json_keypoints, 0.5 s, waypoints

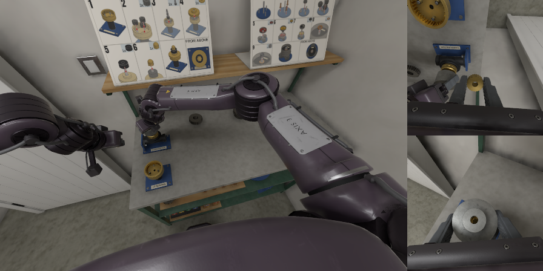R 624 154 1002, 47 32 -82, 56 -83 0, 70. L 488 245 1080, 52 1 -85, 1 100 1, 28. Base. Head -12 51. Camera 131 -13 1497, 61 -13 -78, -21 -98 0
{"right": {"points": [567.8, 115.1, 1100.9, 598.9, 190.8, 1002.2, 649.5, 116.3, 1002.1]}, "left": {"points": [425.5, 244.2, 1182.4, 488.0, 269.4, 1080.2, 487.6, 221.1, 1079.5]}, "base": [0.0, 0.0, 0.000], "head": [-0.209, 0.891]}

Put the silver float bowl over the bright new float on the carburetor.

{"right": {"points": [566.1, 115.4, 1075.5, 601.1, 186.6, 976.7, 645.8, 118.8, 977.1]}, "left": {"points": [425.8, 243.1, 1183.4, 487.5, 262.6, 1080.8, 487.2, 226.3, 1080.1]}, "base": [-0.1, 0.4, 0.000], "head": [-0.194, 0.890]}
